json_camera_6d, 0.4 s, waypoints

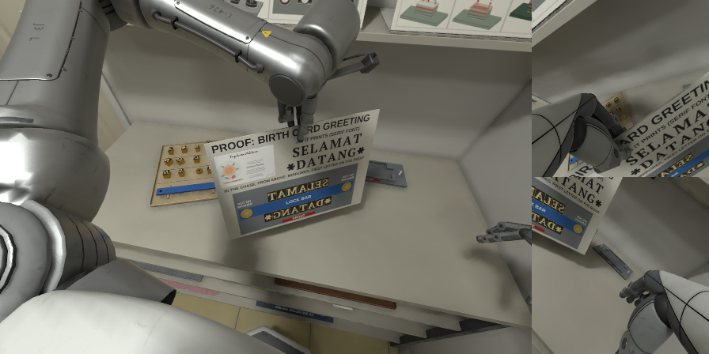R 477 178 445, 0 65 76, 0 -76 65, 104, tips 9 -10 133, 25 112 135, 6 113 135, -11 113 131. L 76 -98 517, 7 77 63, 29 59 -75, 0, tips 17 -43 134, 26 -56 136, 7 -56 135, -11 -47 60. Base. Head 25 49. Camera 1467, 0 -65 -76
{"right": {"position": [0.477, 0.178, 0.445], "rotation": [-1.000, 0.001, -0.002, -0.002, -0.758, 0.652], "gripper": 0.104, "thumb": [0.009, -0.010, 0.133], "index": [0.025, 0.112, 0.135], "middle": [0.006, 0.113, 0.135], "ring": [-0.011, 0.113, 0.131]}, "left": {"position": [0.076, -0.098, 0.517], "rotation": [0.955, -0.233, 0.185, 0.290, 0.592, -0.752], "gripper": 0.000, "thumb": [0.017, -0.043, 0.134], "index": [0.026, -0.056, 0.136], "middle": [0.007, -0.056, 0.135], "ring": [-0.011, -0.047, 0.060]}, "base": [0.000, 0.000, 0.000], "head": [0.437, 0.857]}

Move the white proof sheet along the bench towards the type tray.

{"right": {"position": [0.476, 0.178, 0.445], "rotation": [-1.000, 0.002, 0.000, -0.002, -0.757, 0.653], "gripper": 0.104, "thumb": [0.009, -0.010, 0.133], "index": [0.025, 0.112, 0.135], "middle": [0.007, 0.113, 0.135], "ring": [-0.011, 0.113, 0.131]}, "left": {"position": [-0.082, -0.127, 0.542], "rotation": [0.842, -0.410, 0.351, 0.530, 0.506, -0.681], "gripper": 0.000, "thumb": [0.021, -0.083, 0.111], "index": [0.019, -0.032, 0.123], "middle": [0.005, -0.037, 0.123], "ring": [-0.011, -0.046, 0.060]}, "base": [0.000, 0.000, 0.000], "head": [0.435, 0.856]}
